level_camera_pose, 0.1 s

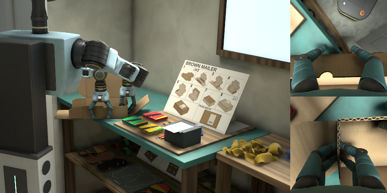R -81 687 2067, 0 100 0, -100 0 -3, 0, tips 19 -7 131, 19 7 130, -19 7 131, -19 -6 131. L -212 691 1982, 0 100 0, -100 0 -2, 59, tips 18 38 131, 19 -38 131, -19 -38 131, -19 38 131. Base. Camera 1561, 0 28 96, 100 -2 0
R480672767500600500400500497000t500500500i500500500m500500500r500500500 L447673746500600500400500498059t500500500i500500500m500500500r500500500 B500500500

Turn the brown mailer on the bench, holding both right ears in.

R483672767500600500400500497000t500511495i500484492m500486493r500515492 L448673746500600500400500498060r500499500
